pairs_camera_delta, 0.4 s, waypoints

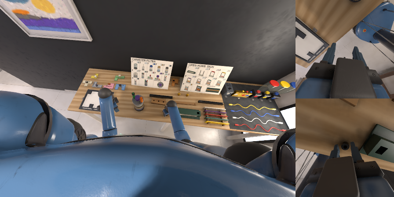R 185 154 962, 0 46 89, 92 -36 18, 38. L -261 73 802, 0 46 89, 52 76 -40, 56. Base. Camera 947, 0 -46 -89

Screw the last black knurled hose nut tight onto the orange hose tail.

R: position x=+0 y=+3 z=+7 rotation rx=+0.1 ry=+0.1 rz=+0.1 | L: position x=+0 y=+0 z=+0 | base forward=+0 left=+0 turn_left=+0.0
